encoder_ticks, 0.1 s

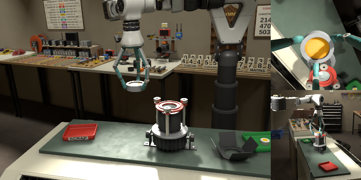R joints 67 77 -66 114 86 -93 -76, 480 -452 1078, 0 1 -100, -37 93 1, 66, tips 0 -37 199, 36 21 200, -35 20 200. Torso joints 497. Base. Camera 1385 -335 1364, -94 -12 -32, -11 99 -5
2808,2928,1300,3342,3025,989,1179,66,0,-37,199,36,21,200,-35,20,200,497,0,0,2048

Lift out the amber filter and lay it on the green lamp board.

2759,3010,1286,3332,3022,1058,1096,51,0,-24,197,17,10,196,-17,10,196,497,0,0,2048
